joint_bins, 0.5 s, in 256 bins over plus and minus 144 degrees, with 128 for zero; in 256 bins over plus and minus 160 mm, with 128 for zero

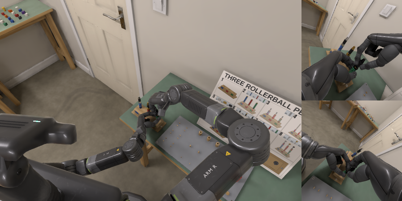R joints 110 39 -118 94 120 -38 -31, 513 -104 101, 0 -1 -100, 34 94 -1, 4, tips 14 36 124, 24 55 126, 6 56 125, -10 41 57, -21 40 52. L joints 25 -1 -58 98 -48 -68 142, 512 -101 59, 73 -61 -31, -64 -76 0, 10, tips 15 -33 124, 24 -58 126, 6 -59 126, -10 -43 56, -22 -42 51. Torso joints 244. Base. Camera 17 -259 868, 57 21 -79, 29 -96 -5

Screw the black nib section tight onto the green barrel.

144 116 105 137 102 147 184 0 128 128 129 128 128 128 128 128 128 128 129 127 128 129 127 128 128 128 128 128 128 128 0 128 128 128 128 128 128 128 128 128 128 128 128 128 128 128 128 128 128 128
